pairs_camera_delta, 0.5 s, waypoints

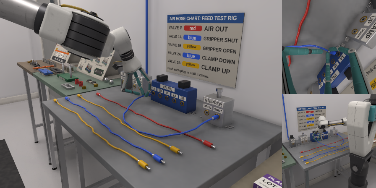R 17 3 1071, 35 77 53, 71 -59 39, 18, tips 0 -27 168, 10 -1 196, -9 -1 196. Base. Camera 1227, -1 -95 -31

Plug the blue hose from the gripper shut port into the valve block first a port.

position x=+36 y=-12 z=+25 rotation rx=+0.0 ry=-0.5 rz=-0.1 grip=+4 thumb thumb_x=+0 thumb_y=+0 thumb_z=+0 index index_x=-21 index_y=-3 index_z=-9 middle middle_x=+22 middle_y=-4 middle_z=-9 | base forward=+0 left=+0 turn_left=+0.0
